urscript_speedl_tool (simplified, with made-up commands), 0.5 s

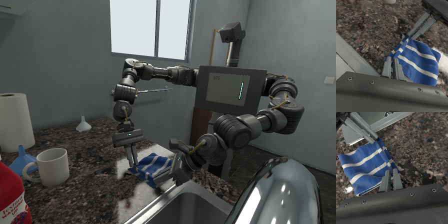R -107 371 519, 33 82 -47, -83 1 -56, 8. L -8 371 441, -73 67 15, 19 -1 98, 7. Camera 396, 2 29 96, 100 -7 0

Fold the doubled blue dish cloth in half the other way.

right: speedl(in_tool([0.005, 0.021, 0.004, 0.00, 0.00, -0.01]), a=5)
right: rq_move(204)
left: speedl(in_tool([0.007, -0.020, 0.010, 0.01, -0.01, 0.01]), a=5)
left: rq_move(205)
